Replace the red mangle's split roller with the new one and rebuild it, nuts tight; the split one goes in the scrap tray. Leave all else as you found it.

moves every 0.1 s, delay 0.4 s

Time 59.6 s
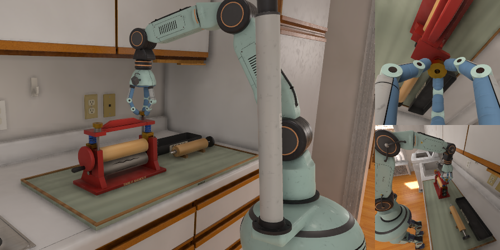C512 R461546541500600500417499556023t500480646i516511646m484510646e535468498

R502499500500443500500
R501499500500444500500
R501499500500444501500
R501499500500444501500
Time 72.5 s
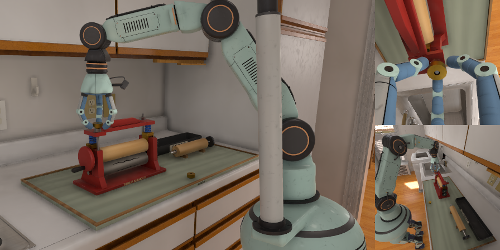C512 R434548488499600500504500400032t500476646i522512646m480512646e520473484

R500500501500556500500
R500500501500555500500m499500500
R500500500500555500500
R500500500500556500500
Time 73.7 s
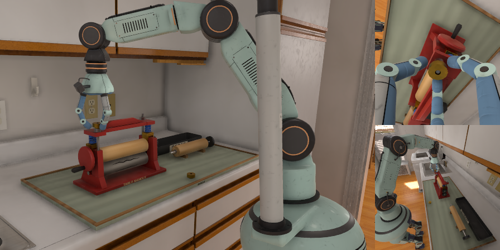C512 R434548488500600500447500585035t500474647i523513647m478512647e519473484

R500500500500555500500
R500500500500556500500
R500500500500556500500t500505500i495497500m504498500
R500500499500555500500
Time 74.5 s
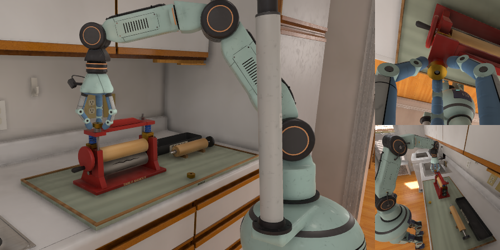C512 R434548488499600500589501545029t500478647i520511647m480511647e520473484

Rt500507497i491496496m508495496
R501500500500496500500t500512494i485493492m512492493
R501500500500477500500t500512495i486493493
R501499500500456501500t500512495i486493493m513493494
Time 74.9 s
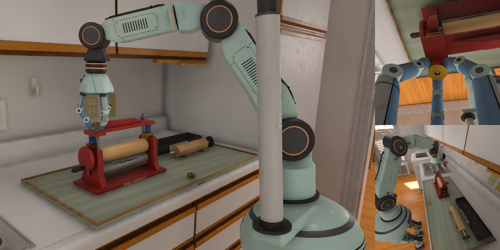C512 R434548488500600500598500517026t500478647i518510647m482510647e519473484

R501499499500446501500t500513494i485492492m515493492
R501499500500445500500t500515493i483491491m517492491
R501499500500443500500i482490490m517491491
R501499500500444500500
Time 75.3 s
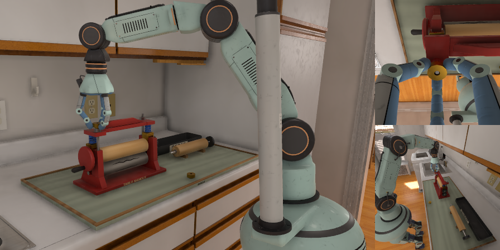C512 R434548489500600500587500549024t500480647i517509646m483509646e520473484

R501499500500444500500
R501499500499444500500
R501499500499444500500
R501499500500445500500
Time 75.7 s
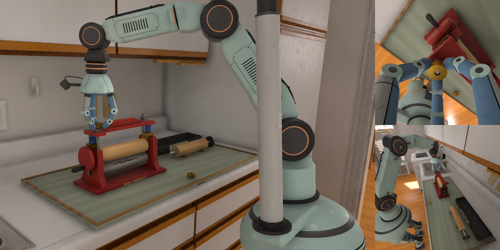C512 R434548488500600500522500597023t500480646i517509646m483510646e520473483

R501499500500445500500
R501499500500443500500
R501499501499444500500
R501499500499445500500
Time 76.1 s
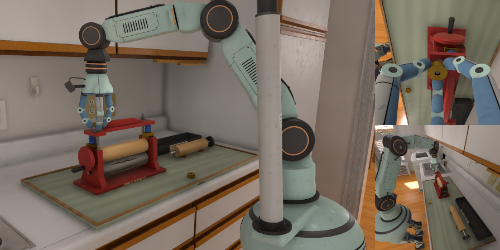C512 R434548488500600500452500588023t500480646i517509646m483510646e519473484

R500499500500445500500
R500499500500444501500
R500499500500444501500
R500499500500444500500
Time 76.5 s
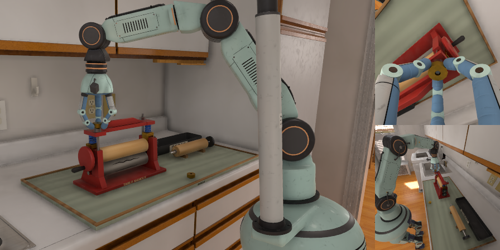C512 R434548488500600500401500513023t500480646i517509646m483510646e519473484

R500499500500444500500
R500499500500444500500
R500499500500445500500
R500499500500444500500
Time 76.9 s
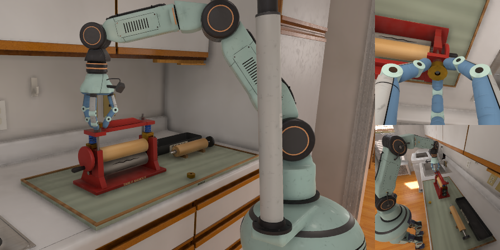C512 R434548488499600500424500435023t500480646i517509646m483510646e520473483

R500499500500444500500
R500499500500444500500
R500499500500444500500
R500499500500445500500t500511495i486493493m513492493
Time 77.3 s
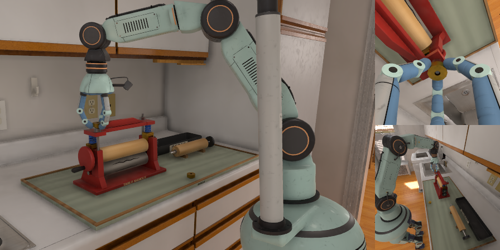C512 R434548488500600500498500400023t500480646i517509646m483510646e520473483

R501499500500445500500t500504499i495498498m505497498
R501499500499448500500t500499500i501500500m499501500
R500499499499467500500t500497500i503501500m498502500
Rt500496499i504502500m497503500
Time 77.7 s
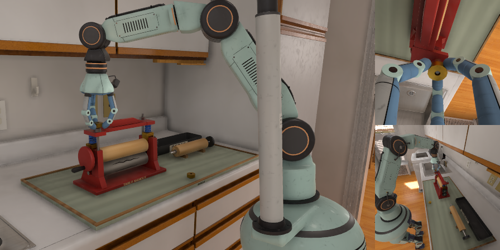C512 R434548489500600500572500431023t500480646i517509646m483510646e519473483

hold
Ri503501500
R500500501500504500500i502501500
R500500501500523500500i501501500
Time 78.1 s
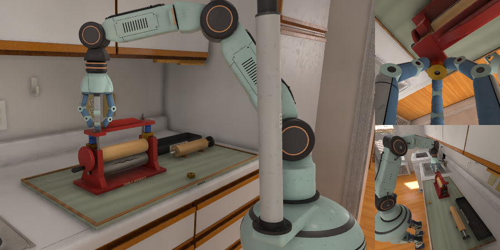C512 R434547488500600500597500474028t500477647i519510647m481511646e519473484

R500500500501544500500m499500500
R500500499501554500500
R500500499500555500500
R500500500500556500500
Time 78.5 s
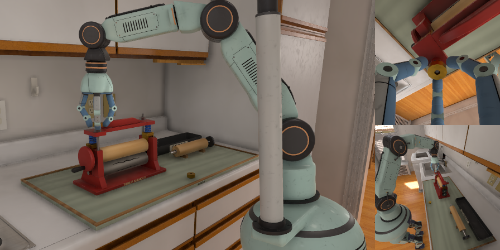C512 R434547489500600499592500461034t500475646i522512647m479512646e519473484

R500500501500555499500
R500500500500556499500
R500500500500556500500
R500500500500556500500
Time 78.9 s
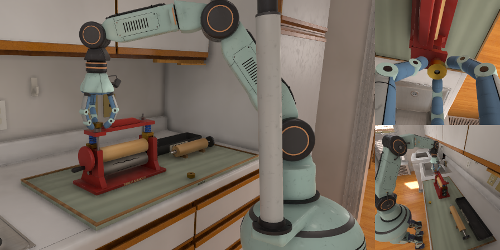C512 R434547488500600500544500410034t500475646i522512647m478512647e520473483

R501500500500555500500
R500500500500555499500
R500500500500556499500
R500501500500556500500
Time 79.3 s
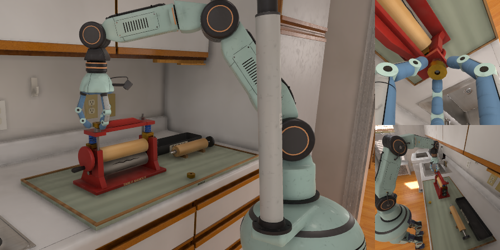C512 R434547488499600500453499412034t500475646i522512647m478512647e520473484

R500500500501556500500
R500500500500556499500
R500500500500555500500
R500500500500555500500
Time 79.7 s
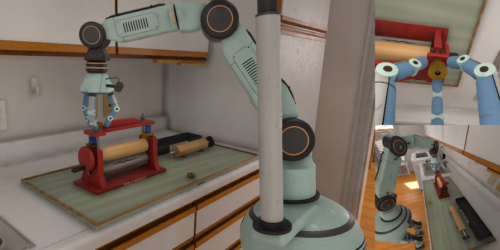C512 R434547488500600500403499475034t500475646i522512647m478512647e520473484

R500500500500555500500
R500500500500556500500
R500500500500556500500
R500500500500556499500
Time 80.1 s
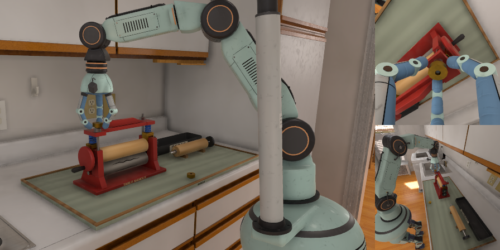C512 R434547488500600500417500555034t500475646i522512647m478512647e520473483

R500500500500555499500
R500500500501556500500
R500500500501555500500
R500500500500556500500
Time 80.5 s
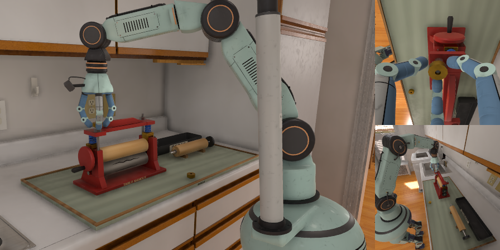C512 R434547488500600500485500599034t500475646i522512647m478512647e519473484

R500500500500556500500t500504500i496498500m504498500
R500500500500556500500
R500500500500552500500i496498500m504498500
R500500500500532500500t500499500i495498500m504498500
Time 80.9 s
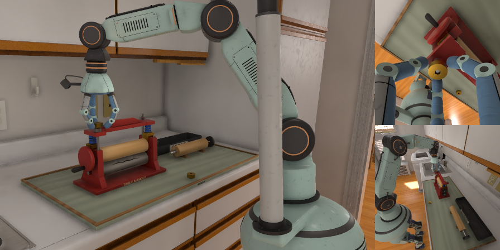C512 R434547488500600500555500584034t500475646i522512647m478512647e520473483

R500500500500512500500i499500500m504498500
Rt500502500i496498499m503498499
R500500499t500507498i491495496m508495496
Rt500512496i484491492m514492492
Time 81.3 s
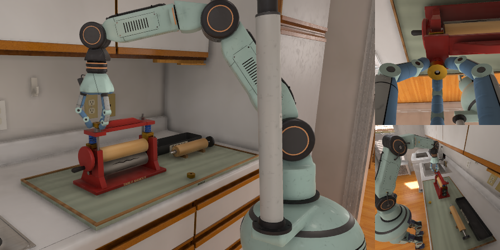C512 R434547488499600500598501519027t500478646i519510647m482511647e520473484

Rt500509496i486493492m512493493
R500500500500487500500i487493493m511493494
R500499500500465500500
R500499499500450500500
R500499499500445500500t500509496i487492493m512493493
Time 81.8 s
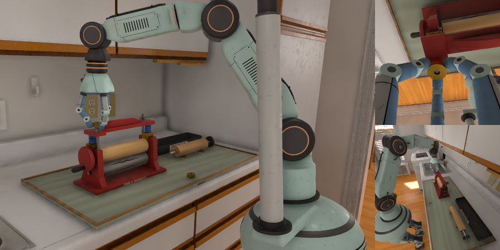C512 R434547488499600500599501517024t500480646i517510647m484510646e520473484

R500499499500444500500t500510496i486491492m514492493
R500499499500445500500t500511495i484490491m515491492
R500499499500445500500t500512495i483489490m516491491
R500499499499444500500
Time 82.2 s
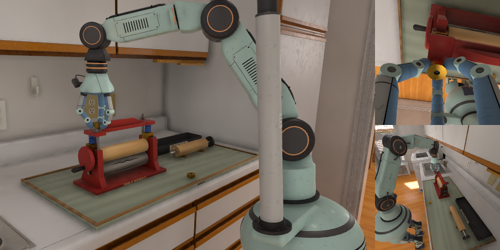C512 R434547489500600500575500566024t500480646i517510646m484510646e520473484

R500499499499444500500
R501499499500445501500
R501499499500445501500
R501499499500444500500
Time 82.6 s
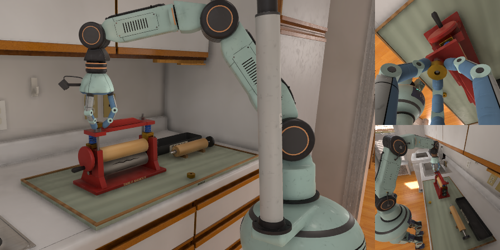C512 R434547489500600500501500600023t500480646i517510646m484510646e519473483

R501499500500444500500
R501499500499444500500
R501499500499445500500
R501499500500444500500
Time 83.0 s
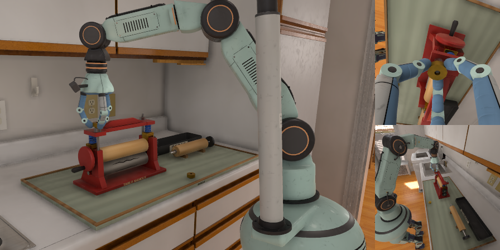C512 R434547488499600500427499568023t500481646i517510646m484510646e520473483

R501499500500444500500
R501499500500445500500
R501499500500445500500
R501499500500444500500
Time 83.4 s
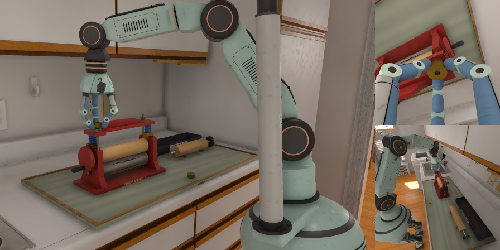C512 R434547488500600500400500502023t500480646i517510646m484510646e520473484

R501499500500444500500
R501499500500444500500
R501499500499444500500
R500499500499444500500
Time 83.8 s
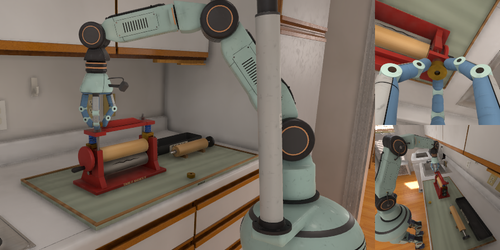C512 R434547488500600500431500427023t500480646i517510646m484510646e519473483

R500499500500445501500
R500499500500444501500
R500499500500444500500t500506497i492494496m508495496
R500499500500444500500t500501500i499500500m500499500
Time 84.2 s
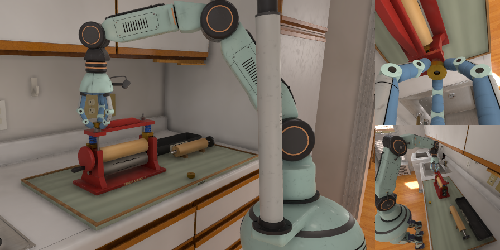C512 R434547488500600500518500402023t500480646i517510646m484510646e519473483

R500499500500456500500t500498500i502501500m498501500
R500499500500479500500t500496500i503502500m497502500
R500500500500494500500
hold
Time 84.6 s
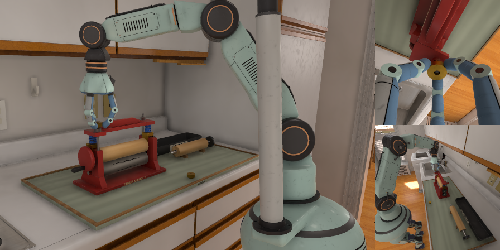C512 R434547488500600500585500447024t500480646i517510647m484510646e520473483

Ri502501500m498501500
R500500500500513500500m498501500
R500500500500535500500
R500500500500550500500t500499501i501500500
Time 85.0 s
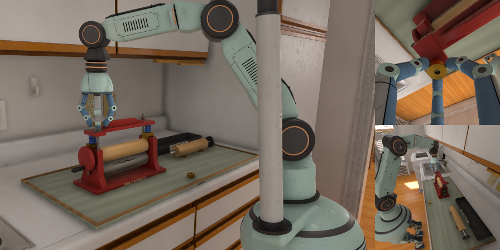C512 R434547488500600500597500475031t500476646i520512647m481512646e520473483

R500500500500556500500
R500500500500556500500
R500500500500555500500m499500500
R500500500500556499500
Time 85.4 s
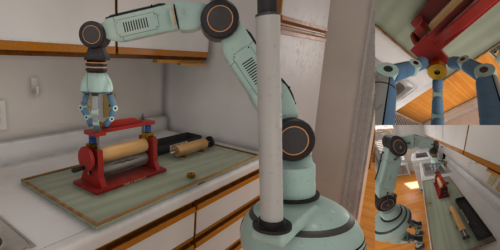C512 R434547488500600500583500444034t500476646i521513647m479513646e520473483

R500500500500555499500
R500500500500556500500
R500500500500556500500
R500500500500555500500
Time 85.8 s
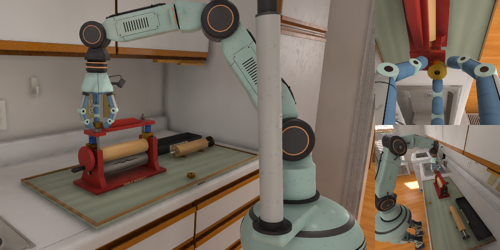C512 R434547488499600500514500401035t500475647i522513647m478513646e520473483

R500500500500556499500
R500500500500555499500
R500500500500556500500
R500500500500556500500
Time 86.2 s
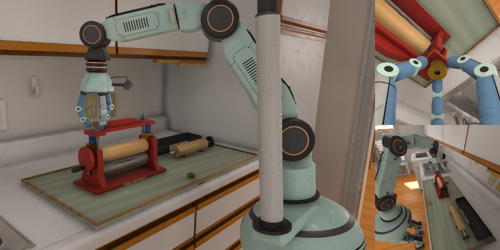C512 R434547488500600500436500423035t500475647i522513647m478513646e520473483

R500500500500556500500
R500500500500556499500
R500500500500556499500
R500500500501556500500
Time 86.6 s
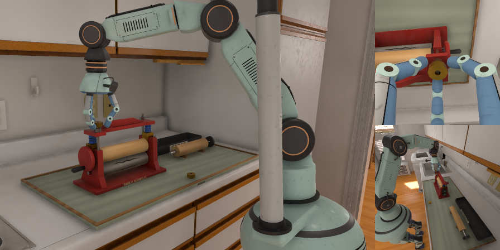C512 R434547488500600500400500496035t500475647i522513647m478513646e520473484

R500500500501555500500
R500500500500556500500
R500500500500556500500
R500500500500555500500
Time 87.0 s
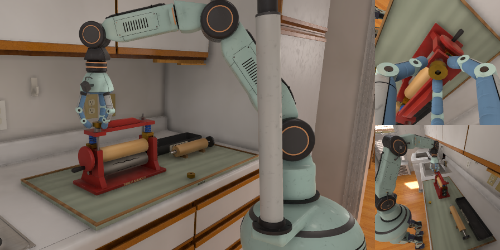C512 R434547488500600500430500572035t500475647i522513647m478513646e520473483

R500500500500556500500
R500500500500556500500
R500500500500556499500
R500500500500555499500t500506500i495497500m504498500
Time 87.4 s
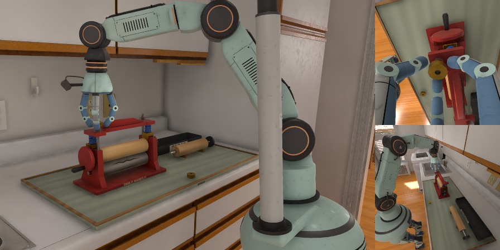C512 R434547488500600500506500600035t500475647i522513647m478513646e520473483

R500500500501556500500
R500500500501544500500t500506500i495497500
R500500499500521500500t500501499i495497499m504498500
R500500500t500500499i499499499m504498500
